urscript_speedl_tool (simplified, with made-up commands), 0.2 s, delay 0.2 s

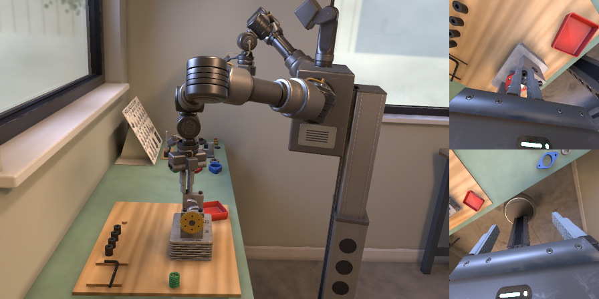R 91 260 1609, 0 100 0, 22 0 98, 110. L -91 497 1142, 0 100 0, 88 0 48, 12. Base. Camera 1533, 2 30 95, 100 -6 0

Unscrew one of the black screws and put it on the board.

right: speedl(in_tool([0.000, 0.000, 0.000, 0.00, 0.00, 0.00]), a=5)
right: rq_move(0)
left: speedl(in_tool([0.000, 0.001, -0.002, 0.00, 0.00, -2.24]), a=5)
left: rq_move(255)
set_base([0.000, 0.000, 0.00])
